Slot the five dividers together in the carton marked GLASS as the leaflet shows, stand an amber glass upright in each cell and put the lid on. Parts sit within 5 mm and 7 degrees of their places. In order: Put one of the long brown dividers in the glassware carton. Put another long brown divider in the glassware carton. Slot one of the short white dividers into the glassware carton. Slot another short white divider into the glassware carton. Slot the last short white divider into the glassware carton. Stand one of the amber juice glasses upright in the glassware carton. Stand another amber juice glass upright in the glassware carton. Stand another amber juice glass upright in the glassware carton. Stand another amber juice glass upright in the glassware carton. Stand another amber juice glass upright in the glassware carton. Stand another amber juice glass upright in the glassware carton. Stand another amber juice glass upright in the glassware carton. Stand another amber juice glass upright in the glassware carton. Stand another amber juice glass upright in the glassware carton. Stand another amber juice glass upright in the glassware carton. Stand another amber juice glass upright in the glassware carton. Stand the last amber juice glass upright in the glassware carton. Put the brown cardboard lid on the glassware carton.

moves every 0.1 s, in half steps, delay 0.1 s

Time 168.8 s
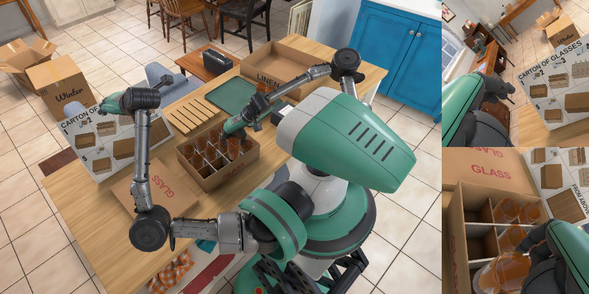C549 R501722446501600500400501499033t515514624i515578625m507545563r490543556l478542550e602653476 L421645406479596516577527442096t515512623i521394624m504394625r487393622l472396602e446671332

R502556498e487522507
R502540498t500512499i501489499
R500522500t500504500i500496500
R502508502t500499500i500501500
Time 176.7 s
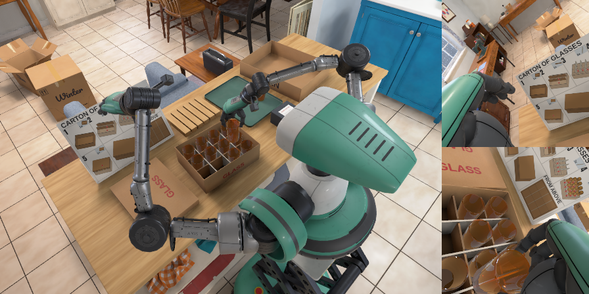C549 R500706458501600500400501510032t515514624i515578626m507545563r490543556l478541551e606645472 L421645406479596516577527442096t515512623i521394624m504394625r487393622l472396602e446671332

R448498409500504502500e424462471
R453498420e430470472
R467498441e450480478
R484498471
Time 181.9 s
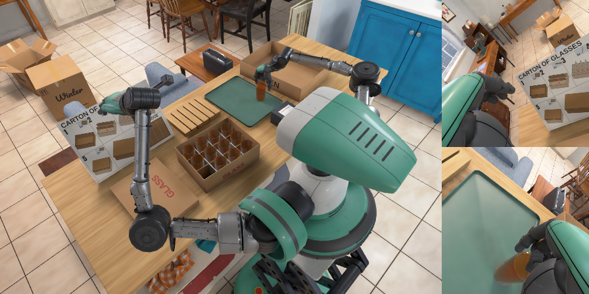C549 R541720545500600499434500576045t515505624i515588626m506544574r490540566l478540559e625667476 L421645406479596516577527442096t515512623i521394624m504394625r487393622l472396602e446671332

R538498575502516500500
R522498544502510500500
hold
hold
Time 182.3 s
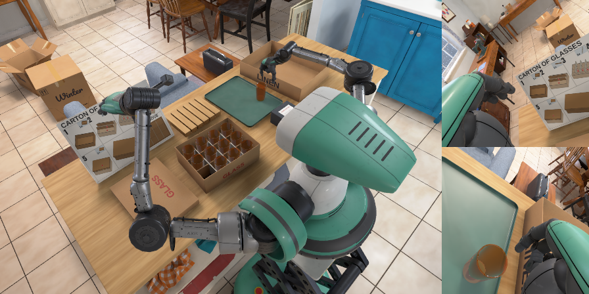C549 R547720558500600499442500581045t515505624i515588626m506544574r490540566l478540559e620667477 L421645407479596516577527442096t515512623i521394624m504394625r487393622l472396602e446671332

hold
R485520507
R471540514
R465556515
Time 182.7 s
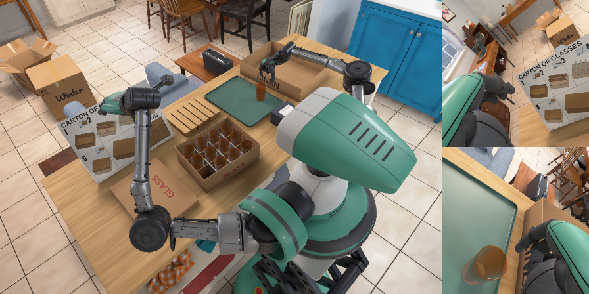C549 R545722558500600500442500582045t515505624i515588626m506544574r490540566l478540559e619667477 L421645406479596516577527442096t515512623i521394624m504394625r487393622l472396602e446671332

R471556512t500503500i500499500
R483550507t500505500i500496500
R494538501
R500520500t500504500i500496500
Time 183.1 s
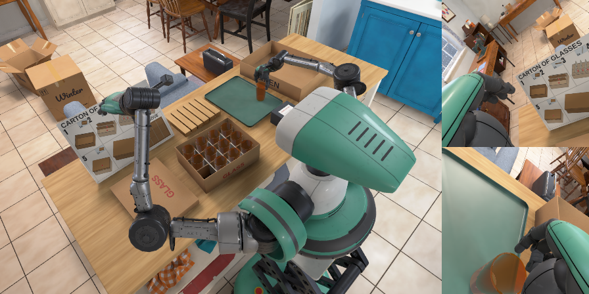C549 R540733560500600500442500582041t515509624i515585626m506544574r490540566l478540559e611671480 L421645406479596516577527442096t515512623i521394624m504394625r487393622l472396602e446671332

Rt500504500i500496500
Rt500504500i500496500
Rt500503500i500496500
Rt500503500i500495500
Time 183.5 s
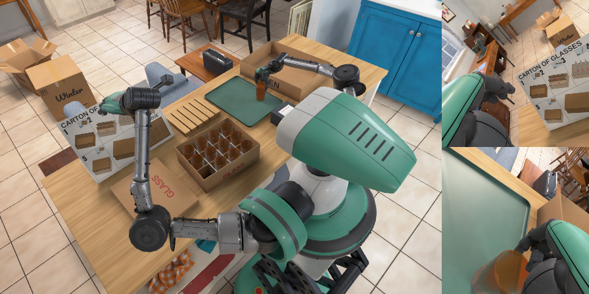C549 R540734560500600500442500582034t514513624i515580626m506544574r490540566l478540559e611672480 L421645406479596516577527442096t515512623i521394624m504394625r487393622l472396602e446671332

Rt500499500i500499500
Rt501504500i501495500r500500499
R500490498t501511499i501490499m500500497r500500497l501500498e498488500
R500476498t501515498i501486498
R500452500m500500497r500500497l501501497
R502428500t501516498i502484497m500500497r500500497
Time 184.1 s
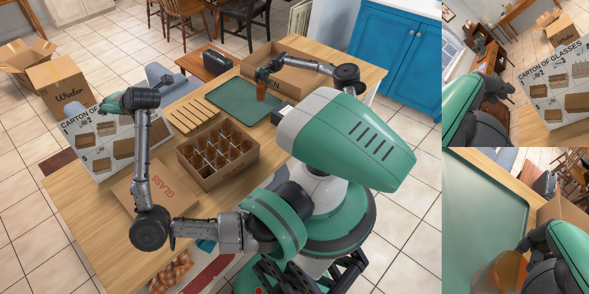C549 R540732560500600500442500582032t515514624i515578626m506544572r490540564l479540557e611670479 L421645407479596516577527442096t515512623i521394624m504394625r487393622l472396602e446671332

R498404498i502484497m500500497r500500497l500500498
R495392490m500500497r500500497l500500498
R483404466500504500500m500500497r500500497l500500498e509460491
R467432435500510500500e517458487
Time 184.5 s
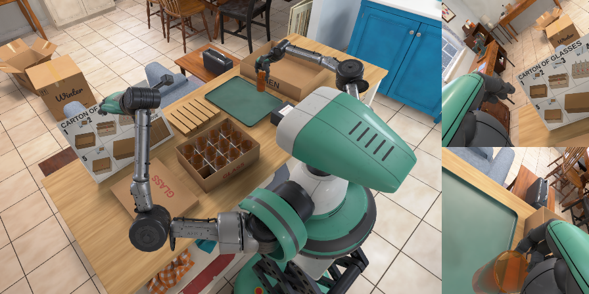C549 R540715560500600500442500582031t515514624i515577625m506544568r490540560l479540555e612665479 L421645406479596516577527442096t515512623i521394624m504394625r487393622l472396602e446671332

R455464410498516498500m500500497r500501498l500501498
R450486399498518498500
R449494397500516500500i501485498m500501497r499501498l500501498
R449500395500516500500
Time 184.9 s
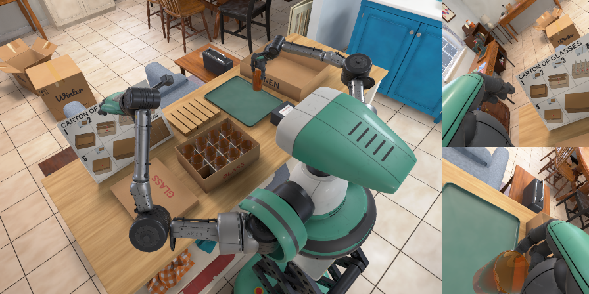C549 R532706544500600500450500587031t515514624i515577625m506544565r491541558l478541552e616659476 L421645406479596516577527442096t515512623i521394624m504394625r487393622l472396602e446671332

R449500395498516500500e484474495
R447498395498516500500r500502499e472470496
R447498395498516500500e466470495
R447498395498516500500e456474496
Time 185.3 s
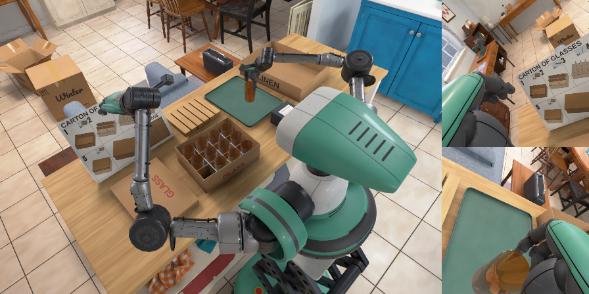C549 R522706523500600500460500592032t515514624i515578626m506545563r490542556l478542551e614654475 L421645406479596516577527442096t515512623i521394624m504394625r487393622l472396602e446671332

R447498397498516500500e448470494
R449498397500516500500e441468491
R449498397500516500500e435470488
R449498395500516500500e427474486
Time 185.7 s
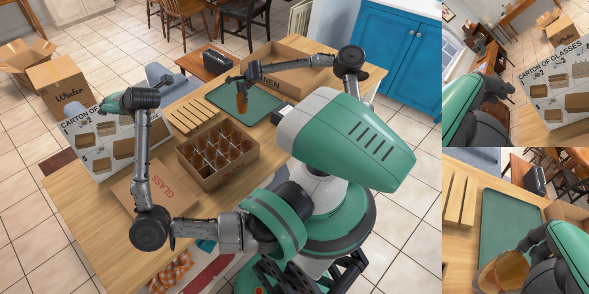C549 R511706502500600500471500596032t515514624i515578626m506545563r490543556l478542551e604648474 L421645406479596516577527442096t515512623i521394624m504394625r487393622l472396602e446671332

R449498395498516500500e421472479
R449498395498516498500
R449498395498516500500
R449500397500516500500
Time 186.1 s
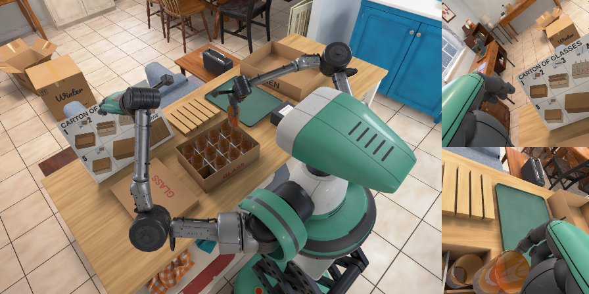C549 R501706481500600500482500598032t515514624i515578626m506545563r490543556l478542551e589643470 L421645406479596516577527442096t515512623i521394624m504394625r487393622l472396602e446671332

R449500397500516500500e411486458
R447498397500516500500e412486450
R447496395500516500500e412492444
R449498395500516500500e413500440
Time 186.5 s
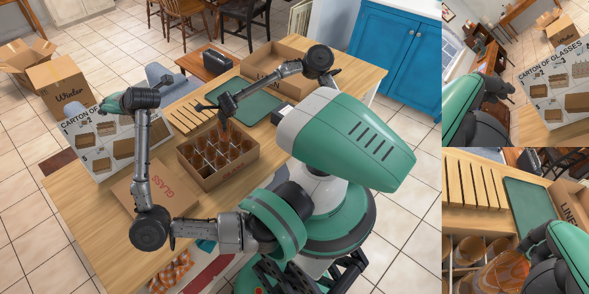C549 R490706460500600500494500600032t515514624i515578626m506545563r490543556l478542551e571640462 L421645406479596516577527442096t515512623i521394624m504394625r487393622l472396602e446671332

R449500395498516500500e419504437
R449500397498516500500e419512433
R452498402500516500500e423532441
R457498410500514500500e430548452
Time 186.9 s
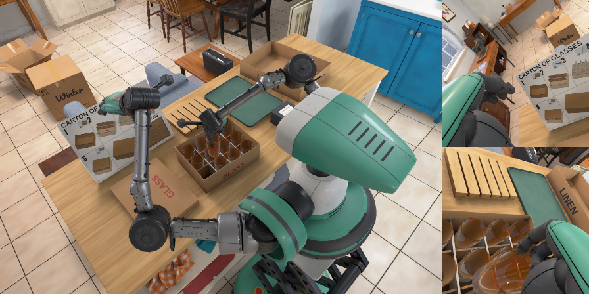C549 R480706439500600500505500600032t515514624i515578626m506545563r490543556l478542551e554641449 L421645406479596516577527442096t515512623i521394624m504394625r487393622l472396602e446671332

R469500435500510500500e451542466
R485500469e475522482
hold
hold
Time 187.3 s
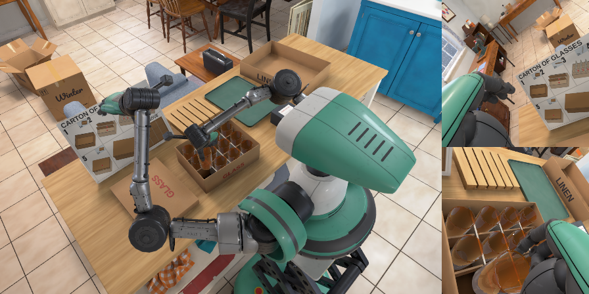C549 R473706425501600500513500599032t515514624i515578626m506545563r490543556l478542551e543648441 L421645406479596516577527442096t515512623i521394624m504394625r487393622l472396602e446671332

hold
hold
hold
R500530498e493528511
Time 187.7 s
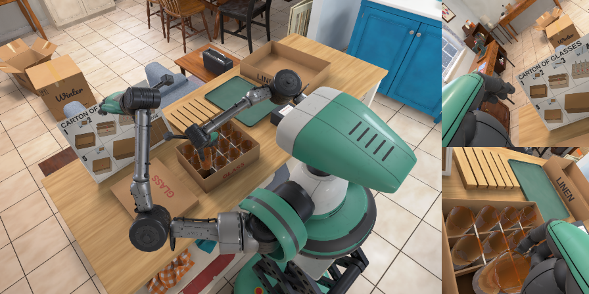C549 R473706425500600500513500599032t515514624i515578626m506545563r490543556l478542551e543648441 L421645406479596516577527442096t515512623i521394624m504394625r487393622l472396602e446671332

R500562498e484560521
R500588498e480588526 Le500500500
R500590500e484590523
R500586498e490580517
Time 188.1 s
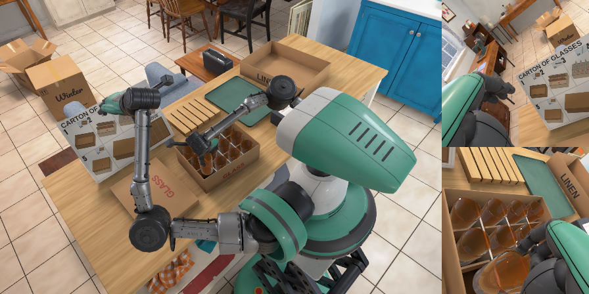C549 R473717425501600500513500599032t515514624i515578626m506545563r490543556l478542551e541658444 L421645406479596516577527442096t515512623i521394624m504394625r487393622l472396602e446671332

R502574498e493566509
R502556498e496554506
R502540498t500512499i501488499e498544504
R500522498t500504500i500496500e502528504
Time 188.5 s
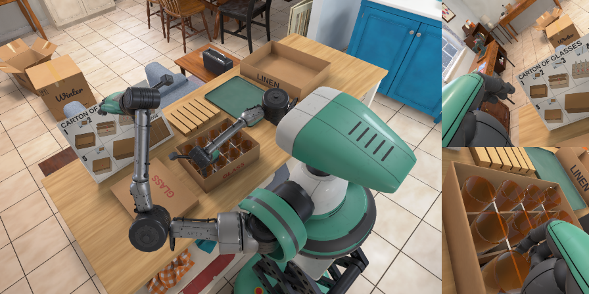C549 R473732425501600500513500599032t515514624i515578626m506545563r490543556l478542551e539672447 L421645406479596516577527442096t515512623i521394624m504394625r487393622l472396602e446671332

R500508500t500499500i500501500
R500502500t501499500i500501500
Rt501498500i501502500
Rt500498500i500502500
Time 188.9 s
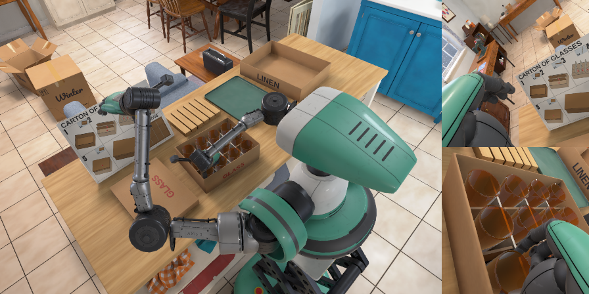C549 R473735425500600500513500599034t514513624i515580626m506545563r490543556l478542551e539676447 L421645406479596516577527442096t515512623i521394624m504394625r487393622l472396602e446671332

Rt500496500i500503500
hold
Rt500496500 Lm500501500
Li498500500m500515500r500508501l500501501
Rt500496500 Li496500500m500547485r500538496l502520507
Li495500500m501555465r502563471l505552498
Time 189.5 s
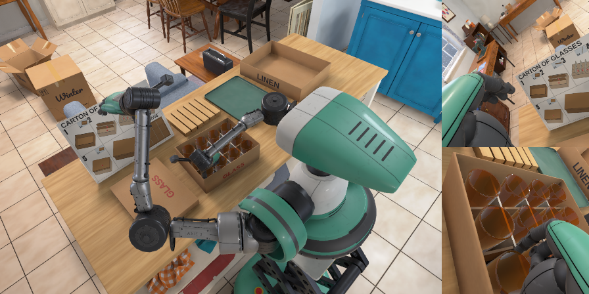C549 R473735425500600500513500599038t515510625i515583626m506545563r490543556l478542551e539676447 L421645406479596516577527442096t515512623i521394624m504398625r488395622l472396602e446671332

Rt499496499 Lm502540454r502552450l507562471
Li498500500m502516465r502525452l505540452
Lr501504474l502512464
Ll500499483
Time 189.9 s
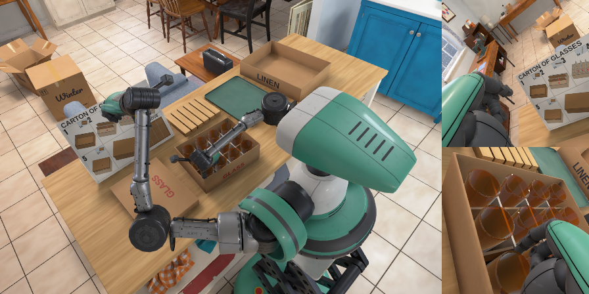C549 R473735425500600500513500599039t516510624i515583626m506545563r490543556l478542551e539676447 L421645406479596516577527442072t515512623i516396624m506455580r489460575l479462577e446671332

hold
R500488496 L500516504500504498500t500495501i500504501r500500499l500500497
R500466496t498496500 L497546514498508496500
R500444504t498491500i500506500m500499505r500499502l500500502 L494576526497512492500t500496501i500504501
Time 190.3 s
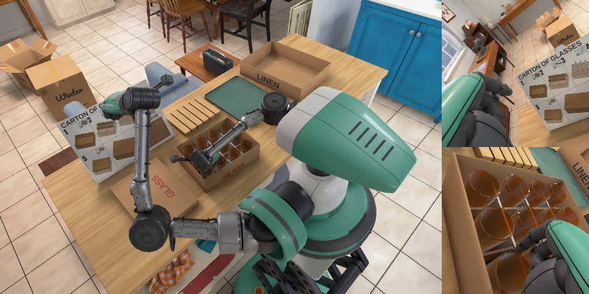C549 R473735425500600500513500599040t515509624i515583626m506545563r490543556l478542551e539676447 L421646407479596516576526441070t515511623i515396624m506456575r490460567l478461560e446672332

R501430514t499486500i500512500m500498507r500498506l500499503 L491592531495516490500
R503438534500492502500t500483499i500516499m500498508r500499505l501498506 L491598535495518490500
R505458557499478506500t501492500m500500506r500499503l500499504e542464548 L491600535495518490500
R507482577497468508500t501499500m500501504r500498503l500500503e559458561 L493600536497518490500
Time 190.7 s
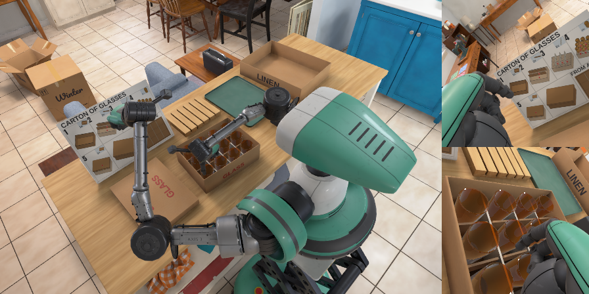C549 R473722427500600500511500599059t514494624i515595626m506543570r490541561l478540555e541670449 L420663412487598515572520433064t515507624i515400625m506456575r490460566l478461560e446681329

R508496589497464508500r500498503l500500502e571464566 L493600536497518490500
R510502595497464508500r500499503 L493600536495516490500
R510504597499464508500m500500501 L491602535495516490500e504534498
R508502597499464510500r500501501l501500501e579514559 L491600537497518490500
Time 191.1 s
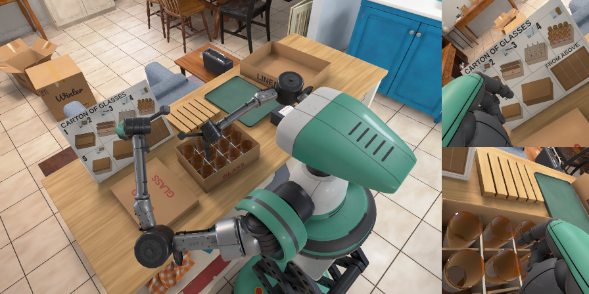C549 R474721444495600498487501599064t515493624i515600625m506544573r490539564l478540558e554664462 L418684419496599513564512424064t515507624i515400625m506456575r490460566l478461560e447689327

R508504595499464510500r500501501e582520553 L491600535497518490500
R508506589497466508500r500501501l500499501 L493602536495518490500
R507504579499470508500l500499501 L491600533495516490500
R505502559499478506500 L493594532497516490500
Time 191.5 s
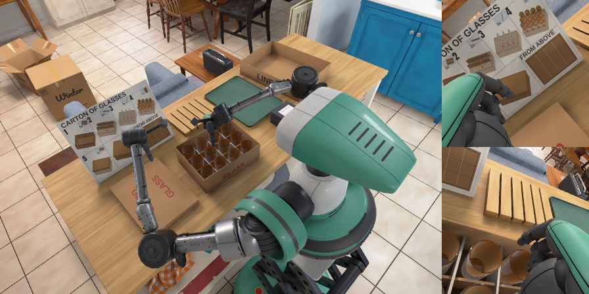C549 R476721463490599495463501593063t515493624i515600625m506544574r490540565l479540559e570667473 L417704427505599510555505416064t515507624i515400625m506456575r490460566l478461560e448696329

R504500528 L494582528497514492500
L494556520499510494500
L497526510
hold
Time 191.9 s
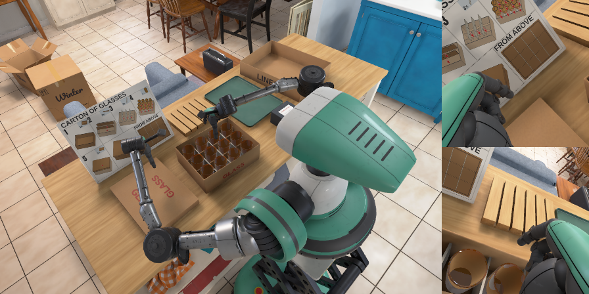C549 R476722471488599494454500589063t515493624i515600625m506544574r490540566l479539560e576669476 L416721432512599506546500411064t515507624i515400625m506456575r490460566l478461560e449701334

hold
hold
R500500500 L500500500
hold
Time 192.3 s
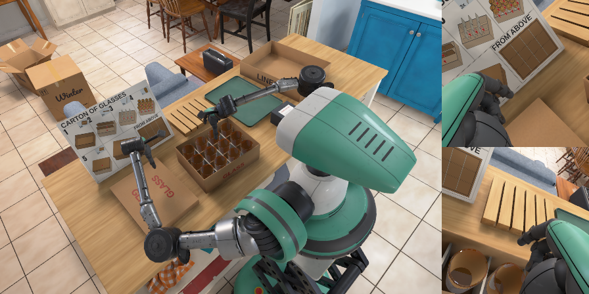C549 R476722471488599494454500589063t515493624i515600625m506544574r490540566l479539560e576669476 L416722433513599506546500411064t515507624i515400625m506456575r490460566l478461560e449701334

hold
R500500500
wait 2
R500500500 B499503504
B497512516
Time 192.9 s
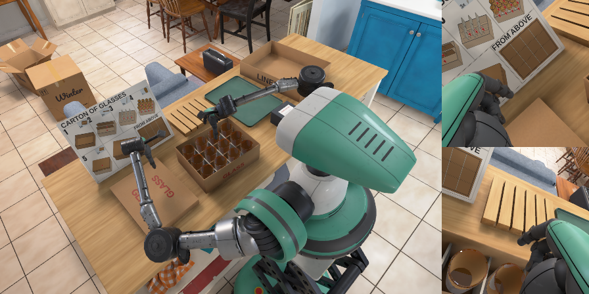C549 R476722471488599494454500589063t515493624i515600625m506544574r490540566l479539560e576669476 L416722433513599506546500411064t515507624i515400625m506456575r490460566l478461560e449702334

B493523533
B490534549
B488540558
B487543561
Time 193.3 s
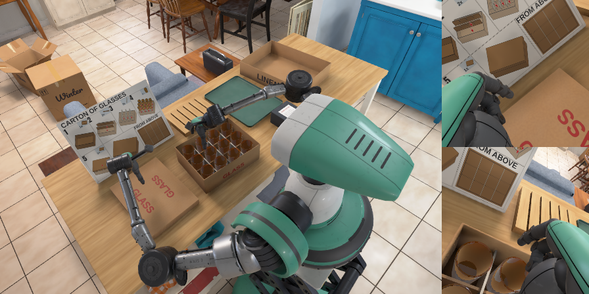C549 R460722452488599492445500583063t515493624i515600625m506544574r490540566l479539560e563669469 L404722408512599507555500416064t515507624i515400625m506456575r490460566l478461560e448702317

B487540558
B490533548
B494522532
B497510515
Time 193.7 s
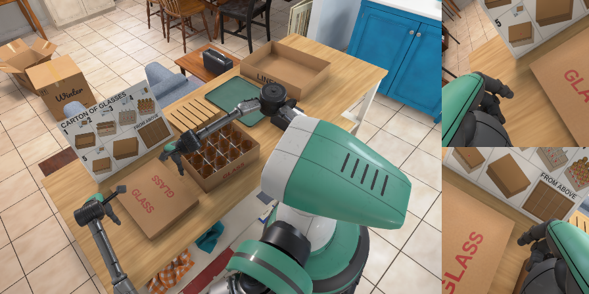C549 R440722420490599491433500574063t515493624i515600625m506544574r490540566l479539560e538669452 L391722368511599510567500425064t515507624i515400625m506456575r490460566l478461560e449702284

hold
hold
hold
hold
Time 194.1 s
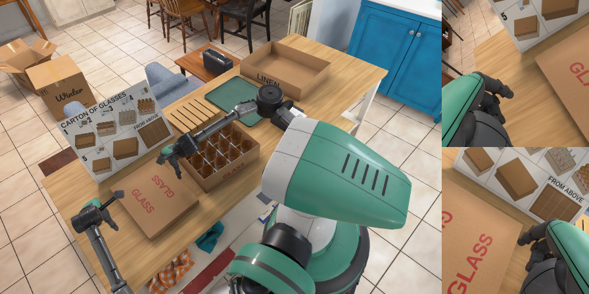C549 R439722419490599491432500574063t515493624i515600625m506544574r490540566l479539560e534669449 L391722366510599509568500426064t515507624i515400625m506456575r490460566l478461560e449702279

R499504494
R500532498
R500562502
R498586502
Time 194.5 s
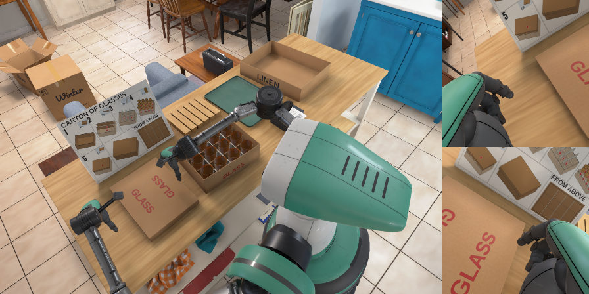C549 R439726418490599491432500573063t515493624i515600625m506544574r490540566l479539560e534670449 L391722365510599510568500427064t515507624i515400625m506456575r490460566l478461560e449702279

R498592500e488538495
R498580496e492530495
R500558496e496524498
R498540496e494518496
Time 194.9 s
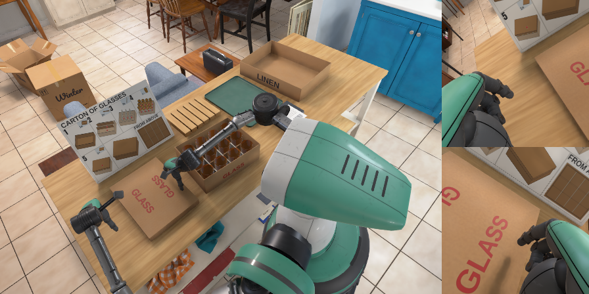C549 R438743418490599491432500573064t515493624i515600625m506544574r490540566l479539560e532678449 L391722365510599510568500426064t515507624i515400625m506456575r490460566l478461560e449701279

R494530496
R481514484
R472506474
R463506463t502501501i501500501
